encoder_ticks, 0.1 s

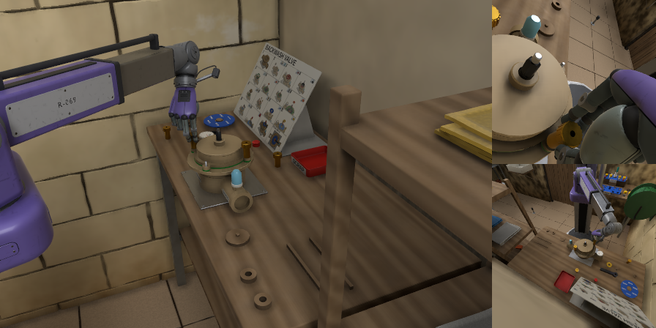R joints -28 86 189 -15 -115 152, 598 227 146, 5 7 -100, -60 -80 -9, 20, tips 15 29 122, 24 64 123, 6 63 123, -8 28 64, -17 31 56. Torso joints 702. Base. Camera 89 -831 694, 48 73 -49, 83 -56 -4
1734,3028,189,1882,741,3773,20,15,29,122,24,64,123,6,63,123,-8,28,64,-17,31,56,702,0,0,2048

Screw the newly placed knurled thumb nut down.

1730,3028,187,1869,747,3746,21,15,28,122,24,64,123,6,64,123,-9,28,64,-16,31,57,702,0,0,2048
